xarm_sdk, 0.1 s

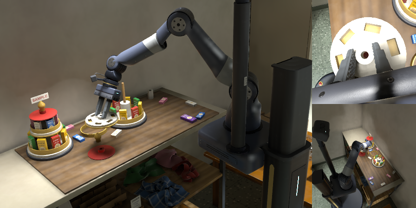R 431 471 182, -14 53 -84, 97 25 0, 31. Base. Camera -925 1080 890, 76 -50 -42, -57 -82 -6
arm.set_servo_cartesian([430.7, 471.0, 181.9, -179.8, -33.1, 104.2])
arm.set_gripper_position(240)
base.move(0.0, 0.0, 0.0)

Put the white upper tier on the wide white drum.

arm.set_servo_cartesian([452.8, 418.4, 209.0, -179.8, -33.1, 102.2])
arm.set_gripper_position(203)
base.move(0.0, -0.2, 0.0)
